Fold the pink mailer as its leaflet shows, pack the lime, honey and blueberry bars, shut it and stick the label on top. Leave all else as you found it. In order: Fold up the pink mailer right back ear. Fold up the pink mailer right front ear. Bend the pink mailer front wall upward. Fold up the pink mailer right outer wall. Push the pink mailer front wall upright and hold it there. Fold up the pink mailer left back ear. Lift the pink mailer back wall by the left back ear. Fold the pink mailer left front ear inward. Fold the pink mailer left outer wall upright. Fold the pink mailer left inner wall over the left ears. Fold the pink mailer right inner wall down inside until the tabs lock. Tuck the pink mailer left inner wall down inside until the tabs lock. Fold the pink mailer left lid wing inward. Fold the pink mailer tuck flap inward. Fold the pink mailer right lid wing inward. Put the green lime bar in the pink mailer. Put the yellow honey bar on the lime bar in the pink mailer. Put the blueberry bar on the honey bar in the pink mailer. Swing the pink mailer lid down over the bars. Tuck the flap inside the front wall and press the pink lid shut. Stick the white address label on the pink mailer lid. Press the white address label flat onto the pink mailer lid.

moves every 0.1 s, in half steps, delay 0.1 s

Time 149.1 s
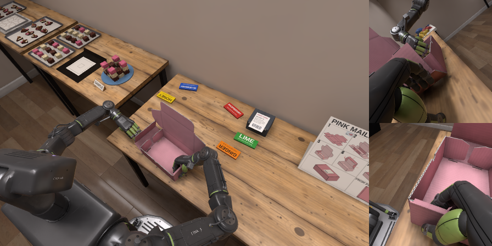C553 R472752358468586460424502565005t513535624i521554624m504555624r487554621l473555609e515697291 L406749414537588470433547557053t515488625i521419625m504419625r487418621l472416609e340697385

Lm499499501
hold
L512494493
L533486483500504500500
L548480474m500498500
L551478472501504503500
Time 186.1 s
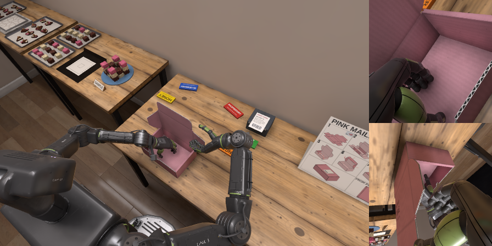C553 R500698381433510574466584457063t515508625i521586626m504586625r487586622l473589609e523686286 L455755389495600497410494457055t515486624i522413625m504420625r488419621l472417610e360699387

Li500492500
Li500495500
Li500498501
Li500501501
Li500504501m500496501
R496500505 Li499505500
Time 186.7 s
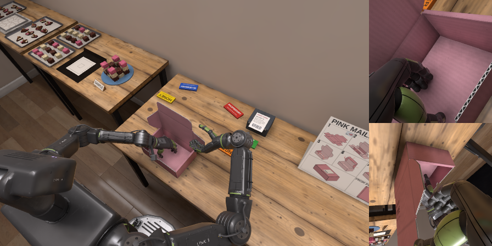C553 R500698382433510573466584457063t515508625i521586626m504586625r487586622l473589609e523686286 L455755390495600498410495457057t515487624i522409626m503420626r488419621l472417610e360699387

R480500519503500499500 Li499507500
R462500533506500496500e492498521 Li499509500
R452498539507498495500e490498526 Li499510501
R457498535508498493500 Li499512501m501495501
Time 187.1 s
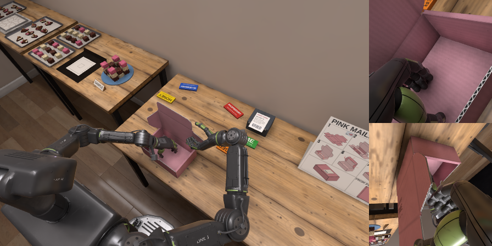C553 R495698386433509574467585460063t515508625i521586626m504586625r487586622l473589609e522687288 L456755390495600498410494457056t515487624i522411625m504421625r488419621l472417610e360699387

R472500517515500487500 Li499513500
R488502501522500482500 Li499514500
R496504494526498479500 Li499515499
R496502494527498480500 Li499517499
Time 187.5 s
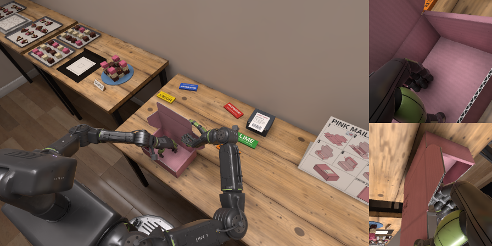C553 R490699390433507574477593471063t515508625i521586626m504586625r487586622l473589609e521688289 L456755390495600498410495457056t515487624i521412625m504419625r488419621l472417610e360699387

R494502495527498482500 Li499518499
R494504495525498481500 Li499516499
R495504496526498479500
R495504496526500479500i501500500 Li500511499
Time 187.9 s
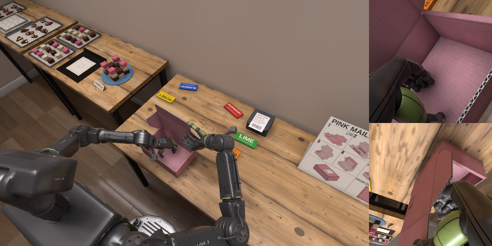C553 R489700389432502573492599489064t517506625i520586625m504586625r487586622l473589609e522691283 L456755390495600498410494456051t515487624i520423625m505418625r488419621l472417610e360699387

R495508493527498477500 Li500506500m499499501
R493512492530496475500i502500500 Li500501500m499500502
R493514492532496475500t496507500i502498500m500498500 Li500497501
R495516493530498475500t495512500i502497500m500497500 Li501495501m499501502
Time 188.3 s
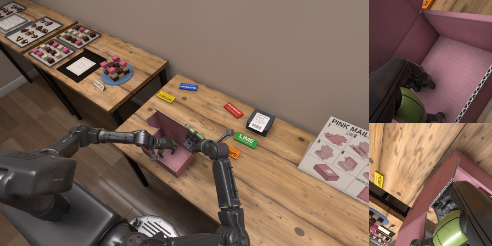C553 R487701387430499572509599510065t520505625i519583625m504586625r487586622l473589609e522694277 L456755390494600498410494457048t515487624i520430624m504417624r488419621l472417610e361699387

R495520496527498477500t495514499i502497500 Li501493501m499502502
R495524496522496482500t495511499i502499500m500499500 Li501492501m499503503
R497526496519496483500t495508499i502503500 Li501490501
R497530496517496484500i501501500m500497500r500491500l500493500 Li501490501m499504503
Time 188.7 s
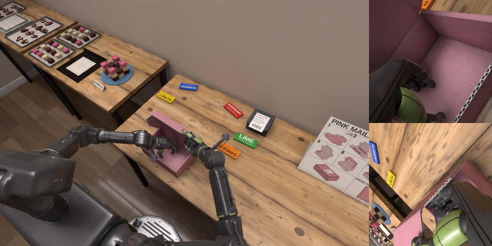C553 R486704385428497570523593527057t520509624i520578625m504583625r487586622l473589609e521697271 L456755389494600498410494457050t515487624i521427625m504416625r488419621l472417610e361699387

R499542497513498486500t495505500i501502500m500498500l500490500 Li501491501m499505502
R500552500510498489500t495504500i501503500 Li500492500
R501556503501500498500t496504500 Li500493500m499505501
R503554504489502508500 Li500493500m500506501
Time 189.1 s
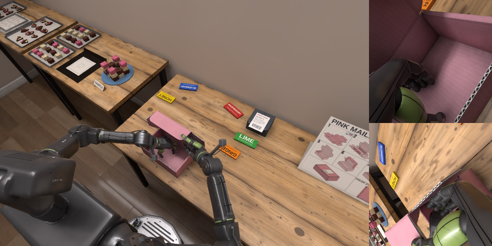C553 R485711384427497568530588536058t519507624i520578625m504581625r487578622l473579609e519701268 L456755389494600498410494457053t515486624i521420625m504417626r488419621l472417610e361699387

R504548506484502515500t496505500e496504509
R505542509481502517500i501503500 Lm500506501
R505536509474504521500 Lm500507501
R510528503475504519500t498507500
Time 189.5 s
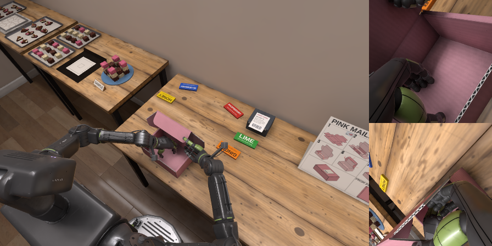C553 R486720385428497570521594526062t517503624i521580625m504581625r487578622l473579609e518702269 L456755389494600498410494457053t515487624i521419625m504418625r488419621l472417610e361699387

R527508480495500502500 Lm500507501
R546488456513498486500t500505500i500505500m500505500r500509500l500510500 Li499496500m500507501
R559474437519498485500 Lm500507501
R560474436514496485500 Lm500507501
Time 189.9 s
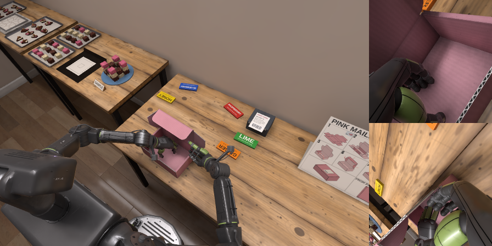C553 R493720379429498570522594525060t515509624i521584625m504584625r487582622l473585610e519701265 L456755390495600498410494457053t515487624i521419625m504419626r488419621l472417610e361699387

R554498448508490479500t500499500i500501500
R543520465504484473500
R535526483506486470500
R531522495511490468500 Li500498500m500507500
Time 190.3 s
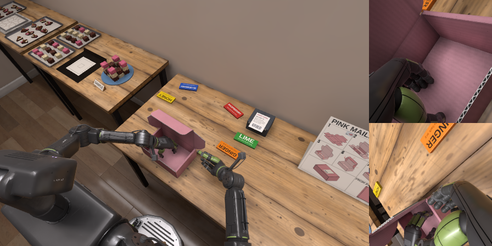C553 R505721369423506564534588533063t515508624i521586625m504586625r487586622l473589609e521697254 L456755390494600498410494457053t515487624i521418625m504419626r488419621l472417610e361699387

R522514504517492470500 Lm500507500
R516508508520494472500 Li500498501
R513506511522494473500
R512504512523494471500 Li500499501
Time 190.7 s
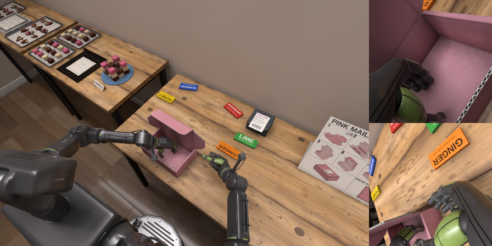C553 R510725369422515560550573546063t515508624i521586625m504586625r487586622l473589609e521697254 L456755390494600498410494457051t515487624i521417625m504424625r488419621l472417610e361699387

R513504515523494471500 Li500501501m500498500
R512502517522496473500 Li500502501m500495500
R512502517520496472500 Li500503501m500494500
R511502519521496470500
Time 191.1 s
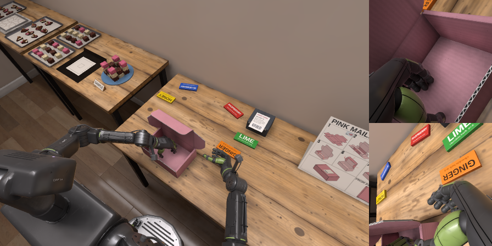C553 R513726373423522559561552560063t515508624i521586625m504586625r487586622l473589609e518701254 L456755390495600497410494457052t515487624i521417626m504422626r488419621l472417610e360699387

R510500520522496473500 Li500503500
R512500521522498473500e489516513 Li500503500
R511498523523498471500 Li500504500
R510496525523498471500
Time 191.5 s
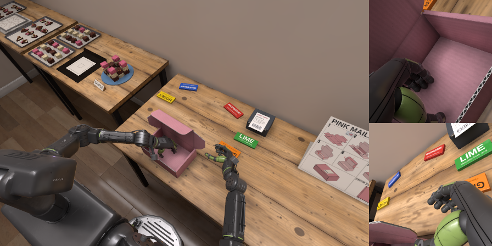C553 R516727377426528561567528569063t515508624i521586625m504586625r487586622l473589609e516704257 L456755390495600497410494456053t515487624i521417625m504420625r488419621l472417610e360699387

R508496526522498473500 Li500505501m500499500
R506498525522498473500
R506498525523500471500 Li500506501
R497498530521500475500
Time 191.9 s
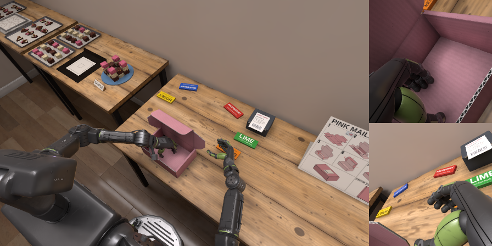C553 R518726383431532565569501573063t515508624i521586625m504586625r487586622l473589609e511710261 L456755390495600497410494456053t515487624i521418626m504420625r488419621l472417610e360699387

R471500546515498483500 Li500506500
R452504553507498490500
R456500523
R464498483 Li500506500
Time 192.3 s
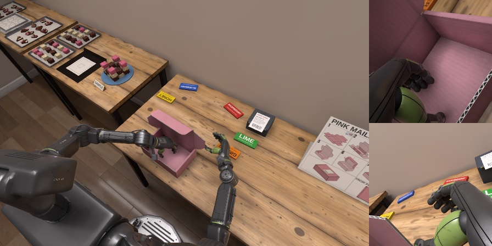C553 R512727392434534567567486573063t515508624i521586625m504586625r487586622l473589609e505715270 L456755390495600497410494456052t515487624i521419626m504419625r488419621l472417610e360699387

R461498461e508496451
R452500461e507494452 Li500506500
R442500477
R437500492t502497500 Li500507500
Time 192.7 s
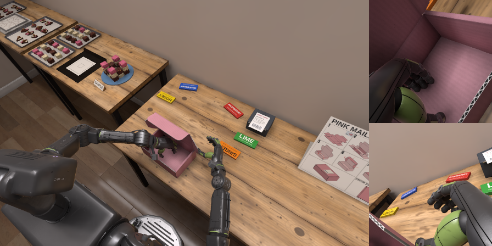C553 R504727385434534567567486573060t513511624i521586625m504586625r487586622l473589609e506715261 L456755390495600497410494456052t515487624i521419625m504420625r488419621l472417610e360699387

R441500512t503495500
R448500526t504494501
R458500535t504494501 Li500503500
R476500531t504494501
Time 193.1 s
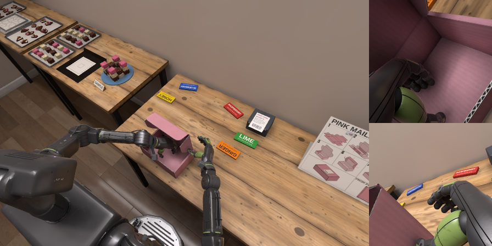C553 R493727387434534567567486573063t514508624i521586625m504586625r487586622l473589609e504717261 L456755390495600497410494456050t515487624i521422625m504420625r488419621l472417610e360699387

R505500498 Li500502500
R531500468t503499500 Li500501501
R559498464t502501500 Lm500499501
R577496470 Li499500501
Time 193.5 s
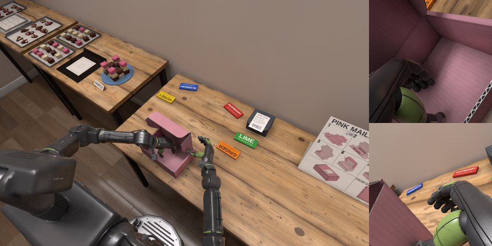C553 R496728385434534567567487573067t517504625i521586625m504586625r487586622l473589609e505716261 L456755390495600497410494456050t515487624i521422625m504420625r488419621l472417610e361699387

R568490455t499503499
R546488442t498503499 Li500500501
R521490461t498502500 Li500499501
Li500498501
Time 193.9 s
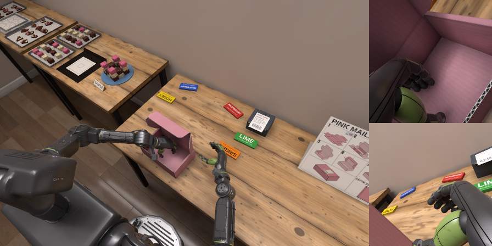C553 R509726375434534567567487573064t516507624i521586625m504586625r487586622l473589609e509712253 L456755390495600497410494456050t515487624i521422625m504420625r488419621l472417610e360699387

R497498501
Li500498501
R499490502499500497500 L486520498
R497458501498500486500 L486500498i500497501
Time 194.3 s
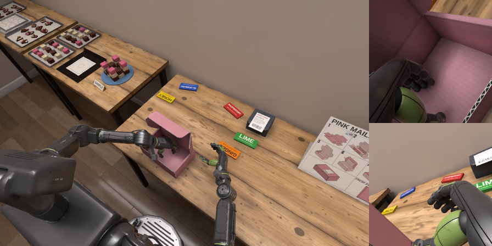C553 R509725375434534567567487573064t516507625i521586625m504586625r487586622l473589609e509711252 L456755390494600497410494456051t515487624i521422626m504419625r488419621l472417610e360699387

R498424499499500475500 L487476496t500503500i500495500m501498500r500497500l500498500
R495418496500500473500 L489454495500502504500i500497500m500498500
R494432495500500478500 L489440490502504501500t500504500i500496499m500496500r500496500l500496500
R494444495498500481500 L485442484502506501500t500503500r500497500
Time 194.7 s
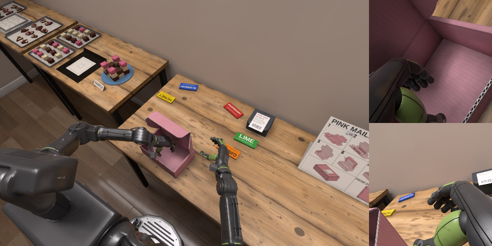C553 R510712375441545567564476573064t516507625i521586625m504586625r487586622l473589609e518700249 L454748389491600497410491457057t515489624i521416626m504417626r488417621l472415610e360697389

R495446496498500481500 L485440484502506501500t500504500i500497499m500496499r500496500l500497500
R498446495500500482500 L484444483503506499500t500504500m500497500l500498499e490474515
R502446492500500482500 L480446477503506499500i500498500m500497500r500497500
R503448490498498481500 L475450473502506501500t500504500i500497500m500497500r500496500l501497499
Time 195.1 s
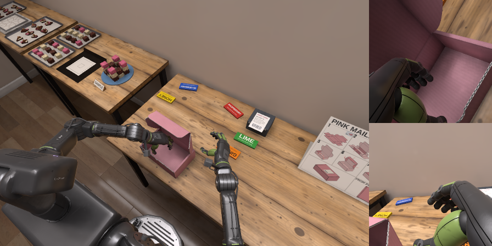C553 R510701374448554566561468573064t516507625i521586625m504586625r487586622l473589609e519698249 L451736385492600500408492461065t515493624i521413625m504413625r488413621l472412610e358692392

R501448489499498479500 L476448471503506499500
R504456482500500482500 L478446476503506499500t500504500i500496500m500496500r500496500l500493498
R511464472500500482500 L482444482501508498500
R517468466498500481500 L484442483503508499500t500505500i500495500m500495500r500496500l499496498
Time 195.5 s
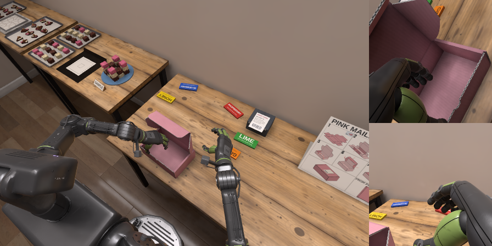C553 R512691371456561566556461573064t516507625i521586625m504586625r487586622l473589609e522693248 L446725380492600502406493465072t515497624i521410625m504410625r487409621l473408608e355687394

R517470464498500481500 L485442484503506499500t500503500i500497500m500497500
R518478462500500482500 L488442488503506499500t500505500i500495500m500495500r500495500l499495498
R522488459500500482500 L491442491503506499500i500497500m500497500r500497500
R523494458498500481500 L492440494503506499500t500505500i500495500m500495500r500495500l499493497
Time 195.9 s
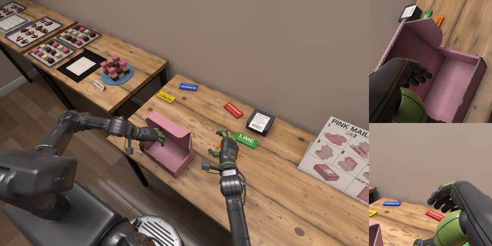C553 R517687363465567565550454574064t516507625i521586625m504586625r487586622l473589609e525684241 L444712378493600504405495470082t515502624i521404625m504405625r487404621l472406607e354682396

R524494456498500481500 L492438494502506501500i500497500l500496498e505464513
R529496445498500477500 L493426497503508499500t500507499i500494500m500493500r500493500l500494497e509454513
R537494431499500470500 L495408502504510497500t500503500i500497500m500499500r500498500l500498499
R535494432497500470500 L498408523505512498500t500508498i500492498m500491499r500491499l500494496
